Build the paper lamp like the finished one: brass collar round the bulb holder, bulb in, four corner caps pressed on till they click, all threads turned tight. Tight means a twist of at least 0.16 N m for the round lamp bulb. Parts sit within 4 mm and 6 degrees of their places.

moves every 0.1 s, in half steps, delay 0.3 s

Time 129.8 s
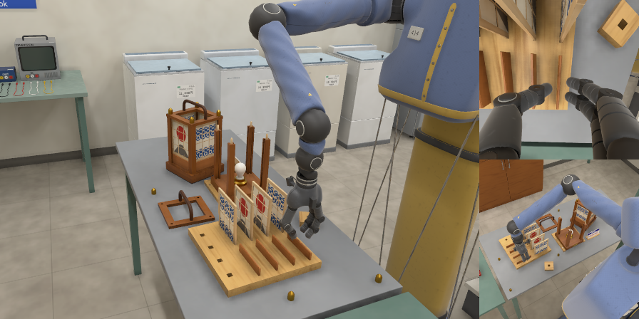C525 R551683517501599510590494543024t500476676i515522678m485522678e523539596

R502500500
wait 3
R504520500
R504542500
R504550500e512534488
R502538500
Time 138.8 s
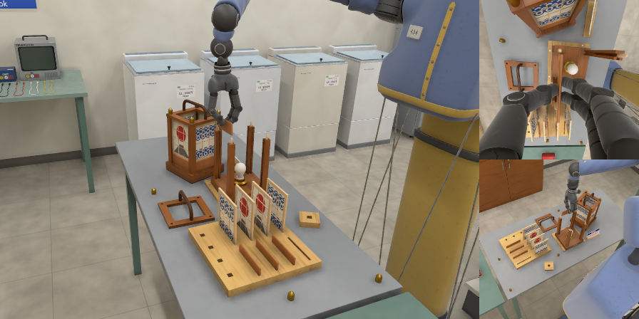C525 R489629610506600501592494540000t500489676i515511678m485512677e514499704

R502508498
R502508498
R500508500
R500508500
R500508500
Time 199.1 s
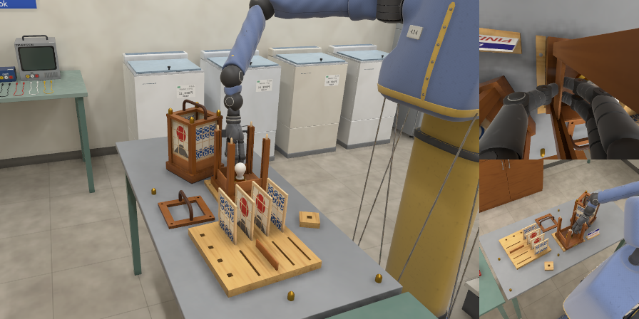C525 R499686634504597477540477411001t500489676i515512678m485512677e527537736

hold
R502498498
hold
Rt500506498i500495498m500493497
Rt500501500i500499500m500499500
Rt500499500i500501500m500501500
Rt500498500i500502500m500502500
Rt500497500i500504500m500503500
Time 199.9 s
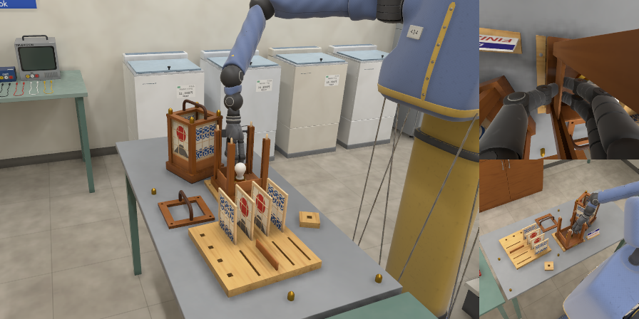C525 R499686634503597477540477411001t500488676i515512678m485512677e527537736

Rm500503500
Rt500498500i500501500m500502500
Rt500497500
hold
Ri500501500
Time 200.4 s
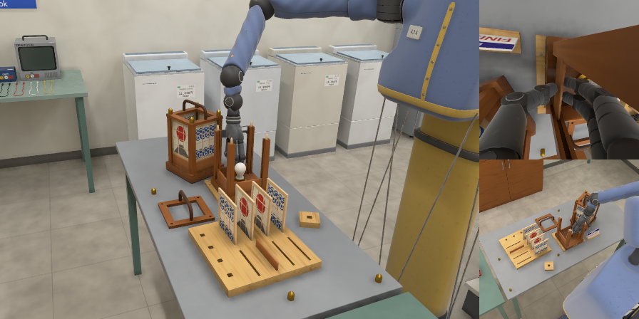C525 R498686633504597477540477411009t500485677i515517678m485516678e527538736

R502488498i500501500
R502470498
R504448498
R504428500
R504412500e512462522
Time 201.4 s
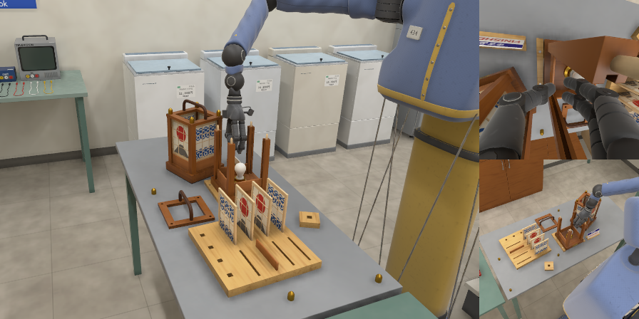C525 R499662633503597476540477411013t500482677i515517678m485517678e531529743

R512374480502506498500e506458506
R525390450504518498500e484456474
R539422421506528496500e463464445
R550468395506534496500e445480417
R556508385506538496500e436492395
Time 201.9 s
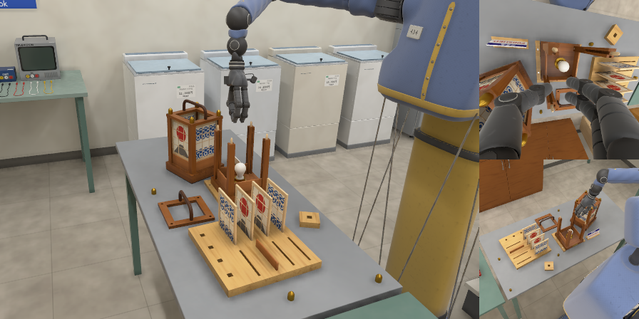C525 R500629631502597476537477410024t500476677i515522678m485522678e535518749

R558526383506540496500e434504383
R556530385504542496500e440508379
R556536387504542494500e446516377
R554534387504540494500e450518365
R548532385502540496500e458522365
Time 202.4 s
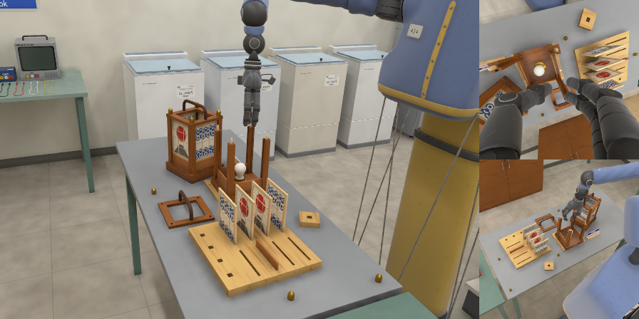C525 R512626603498598482504482402024t500476677i515522678m485522678e521512725

R542534381502542496500e466524357
R534540379502542494500e474532360
R522534374502542494500e482536366
R514534376502540496500e490534368
R508536378500540496500e496538370
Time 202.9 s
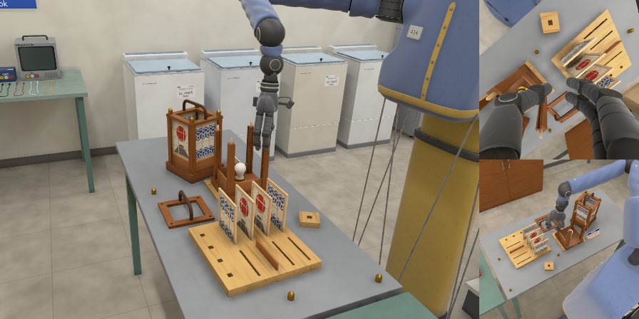C525 R524637572496599487466486407024t500476677i515522678m485522678e508516687

R502534374500540496500e506542376
R500534374500540494500e510546382
R500532374498542494500e518542384
R500540376498542496500
R498540378498538498500
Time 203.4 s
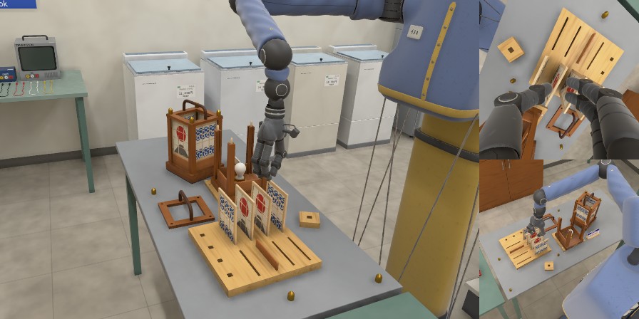C525 R527647539498600491434491425024t500476677i515522678m485522678e506525650

R500564394498534496500
R497584424498526498500e529568428
R497600458498516500500e525568452
R500598484e518564478
R500578498e512550496
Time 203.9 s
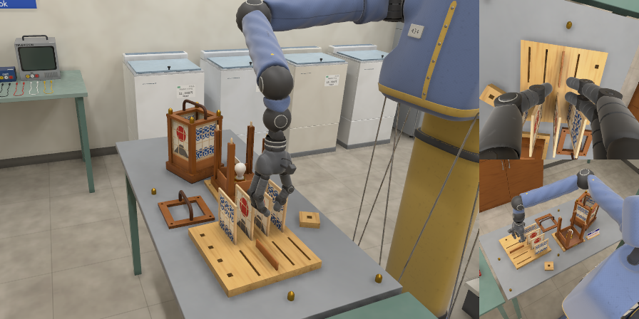C525 R526660508500600491412496452024t500476677i515522678m485522678e513538620

R498560504
R500536502
R500514500498500502500
hold
hold
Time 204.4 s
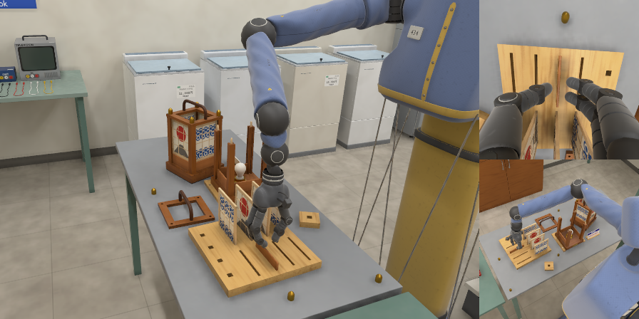C525 R526682505500600491410496456024t500476677i515522678m485522678e518552612

hold
R502498500
hold
hold
hold
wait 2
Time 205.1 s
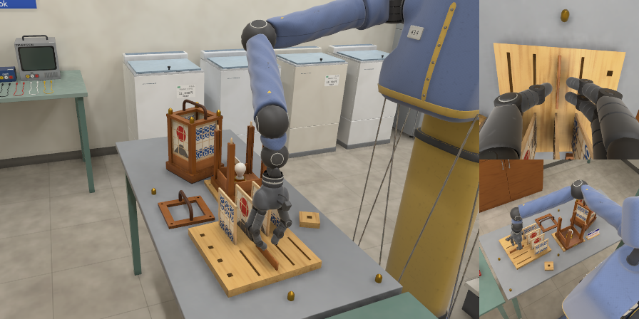C525 R526683505499600490410495456024t500476677i515522678m485522678e518554612

R502498500
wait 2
R504520500
R504542500
R504550500
R502538500
R504520500e506512494
R504504500
Rt500505500i500496500m500496500
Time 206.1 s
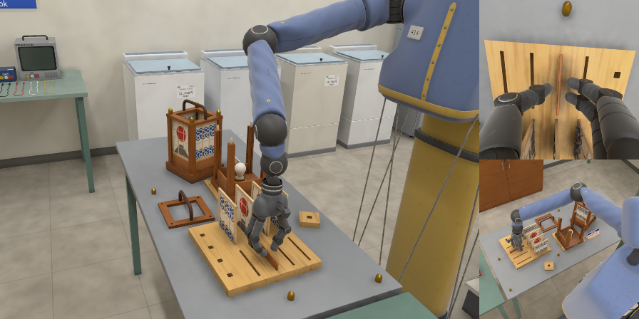C525 R526691505499600490410495456024t500476677i515522678m485522678e520558612

Ri500495500
Rt500505500i500495500m500495500
Rt500505500i500495500m500495500
Rt500505500i500495500m500495500
Rt500505500i500495500m500495500
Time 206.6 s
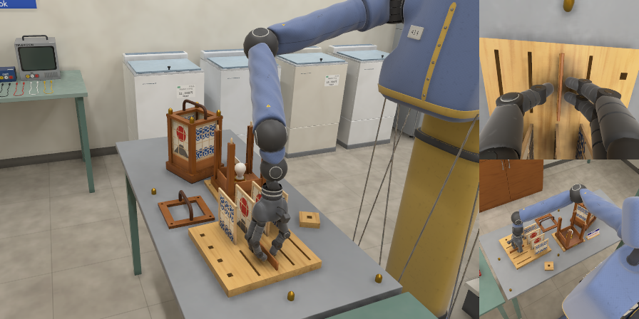C525 R526694505499600490410495456017t500480677i515519678m485520678e520560611

Rt500505500i500495500m500495500
Rt500505500i500495500m500495500
Rt500501499i500499499m500499499
Rt500509496i500493497m500494497
Rt500518491i500487494m500487494
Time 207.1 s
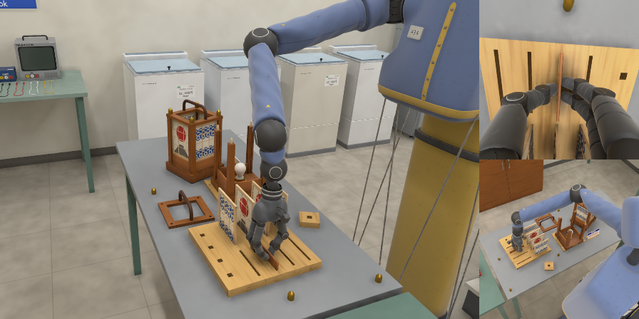C525 R526694505499600490410495456004t500486677i515513678m485513678e520560611

Rt500523488i500483492m500483492
Ri500483492
Ri500482492
Rm500483493
hold
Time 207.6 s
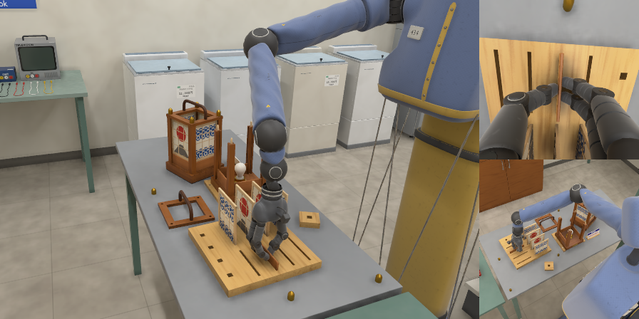C525 R526694505499600490410495456000t500489676i515512678m485512677e520560611

hold
R502476500
R502452500
R504426498e488458504
R504410500e486446504
R502386500502500500500e486436502
R502374500504500500500e488432502
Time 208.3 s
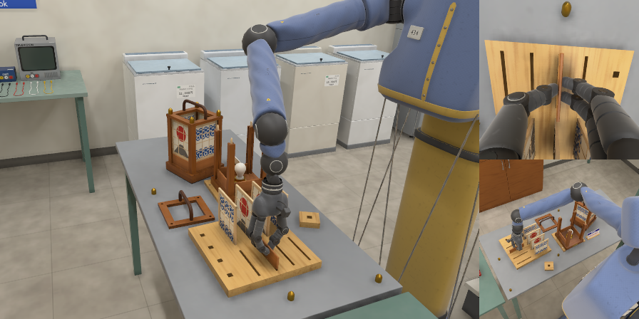C525 R526687505499599490410494457000t500489676i515511678m485511677e519557612

R504368498504502500500e490426498
R504368500e490422504
R498368514504502502500
R493374530
R485390558504500500500
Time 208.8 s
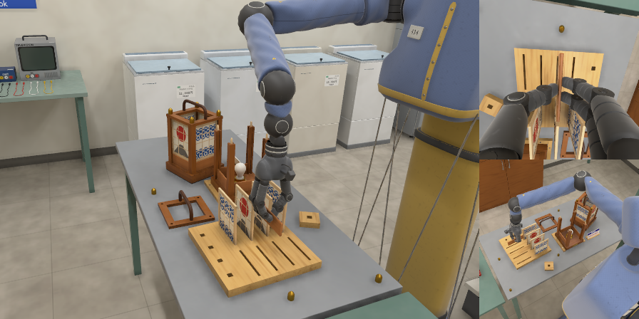C525 R526657505498600491410494457000t500489676i515511678m485511677e515539615

R477410584e479434578
R470438608504502500500e483406586
R468460617e488398592
R468470623e488432608
R470476626504500498500e488472616
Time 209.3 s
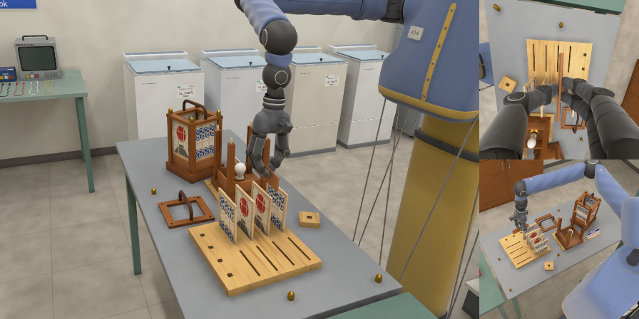C525 R522629519497600492410494458000t500489676i515511678m485511677e510520627

R472478626e492484618
R478480626
R488476628504502500500
R498476626e508492622
R510476624e516486618
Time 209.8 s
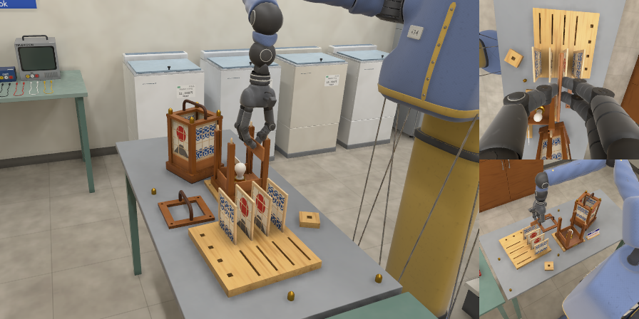C525 R513622552497600494409494458000t500489676i515511678m485511677e507504656

R518476624
R526478624504500500500
R528478622
R530478625504502500500e538498623
R530480623e546492619
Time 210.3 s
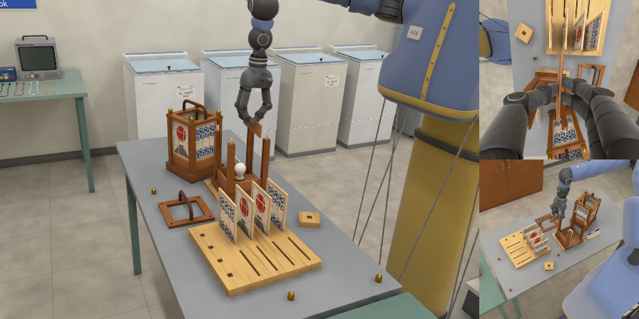C525 R513616586496600495409494459000t500489676i515511678m485511677e511501690

R530492613504502500500e546482599
R526510596506502500500e539490579
R515536556508502500500e513510532
R506560518508502500500e492526496
R500556498
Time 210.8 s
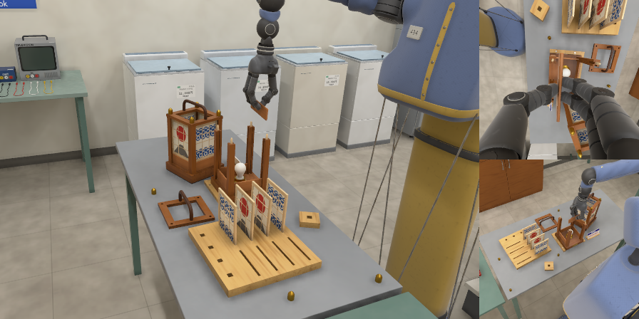C525 R521613618495600497409494460000t500489676i515511678m485511677e521499721

R502538496
R504514498
hold
hold
hold
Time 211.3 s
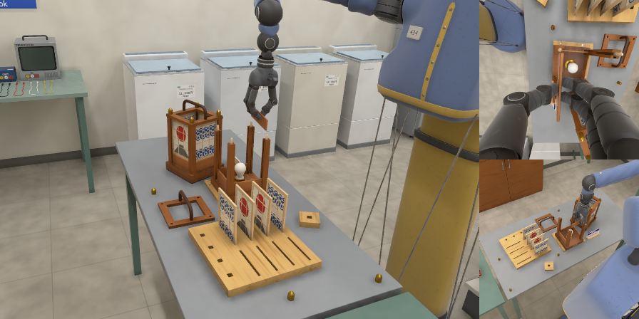C525 R521625623495600501408496461000t500489676i515511678m485511677e521502723

R502498498
hold
hold
hold
hold
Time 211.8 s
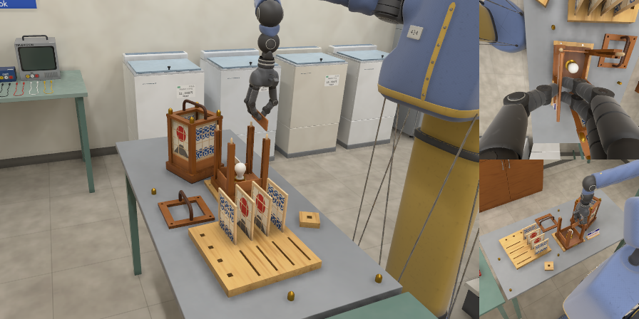C525 R522625623495600501408496461000t500489676i515511678m485511677e521503723

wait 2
R502498498
R502502498
R502506496
R502508496
R502508498
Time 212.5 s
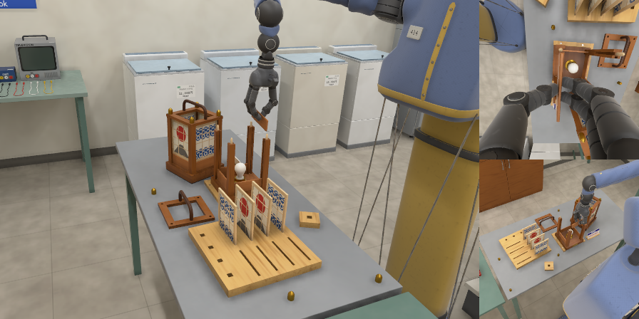C525 R521625623495600501408496461000t500489676i515511678m485511677e521503723

R504510500
R504510500
R504508498
R504508498
R504508500
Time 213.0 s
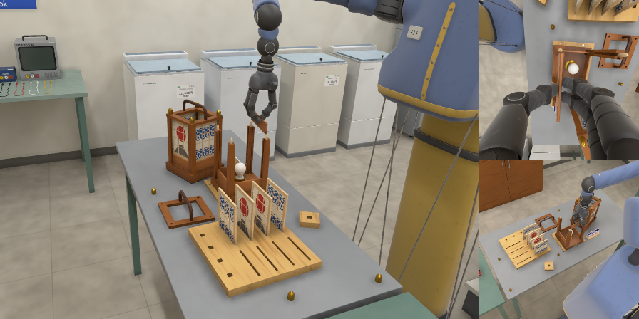C525 R521629623495600501408496461000t500489676i515511678m485511677e520505722

R504510500
R502508498
R502508498
R504508498
R508508498
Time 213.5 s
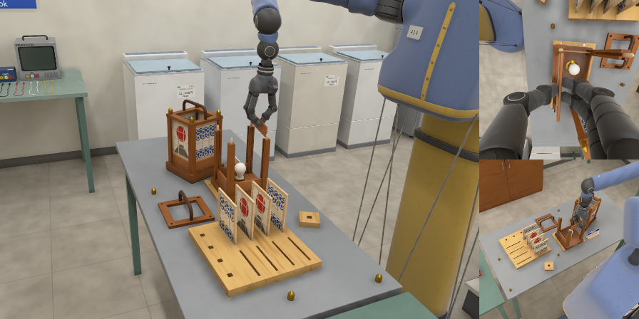C525 R521632623495600501408496461000t500489676i515511678m485511677e520506721

R508508496
R508508496
R504508498
R502508500496500500500t500520490m500483492e506506512
R502508502492500498500
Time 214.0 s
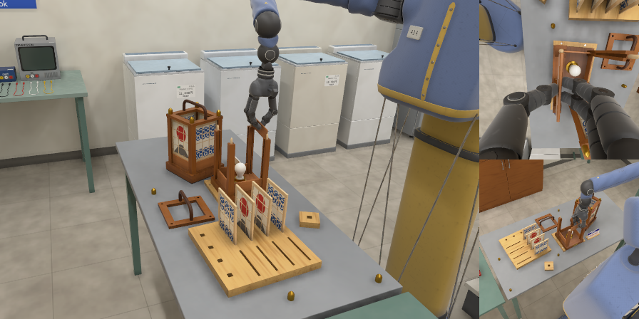C525 R522635622495600501408496461000t500489676i515511678m485511677e519508720

R502506506490500496500
R500504506488502496500
R500502504488502496500
R502500502492500498500
hold
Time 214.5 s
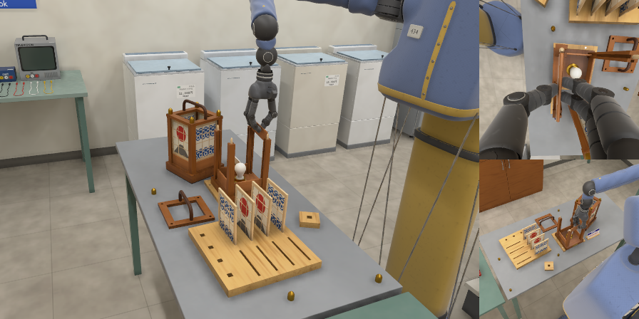C525 R522637623497600496408496461000t500489676i515511678m485511677e521510725

hold
hold
hold
R504510502t500519491i500483492m500484493
R504526502t500517492i500485493m500486494
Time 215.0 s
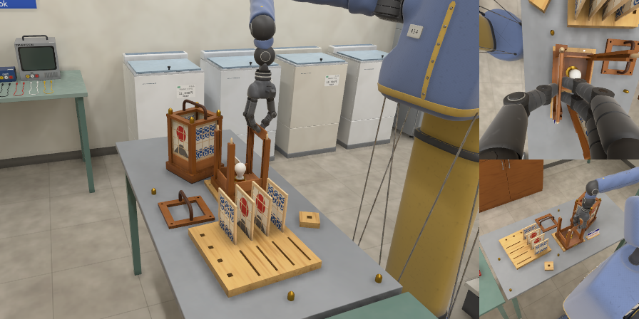C525 R522638623498600491408495461000t500489676i515511678m485511677e524512731

R504538502t500515493i500486494m500487494
R504544500500500502500t500514494i500487495m500488495
R502548496498500506500t500513494i500488495m500489495e498528498
R500552496496500510500t500512495m500489496e500528502
R502552498494500516500i500489495m500490496e504536512
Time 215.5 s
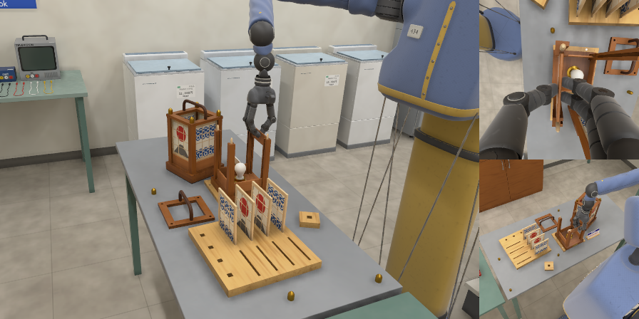C525 R522644624498600491408495461000t500489676i515511678m485511677e523515730

R504554500492500520500e508540520
R508560502492500520500e510546522
R508560502492500516500e512544520
R508564500494500510500e508542508
R504566498t500511495e508554508
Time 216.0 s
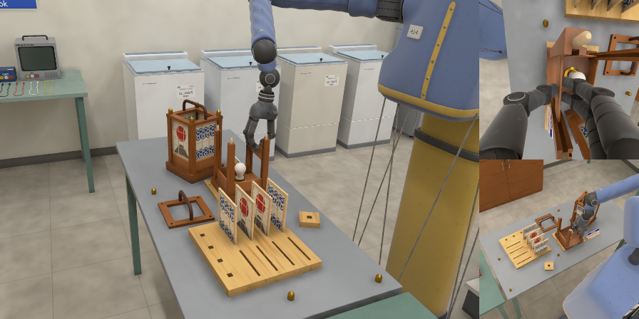C525 R521660623487598487409483462001t500488676i515512678m485512678e523523730

R502566498e512566512
R502562500e510554510
R502554500
R502540498
R502530498
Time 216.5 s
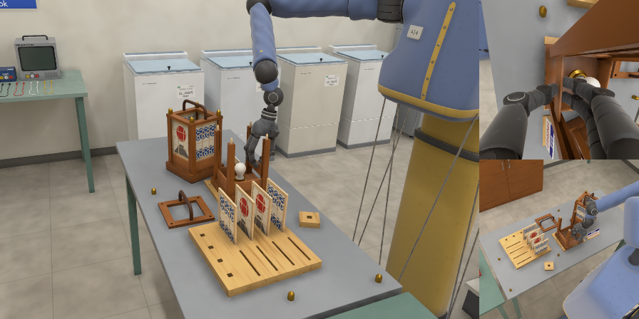C525 R522677624481597485410477462001t500489676i515512678m485512678e523536730

R502518498
hold
hold
hold
R502498500
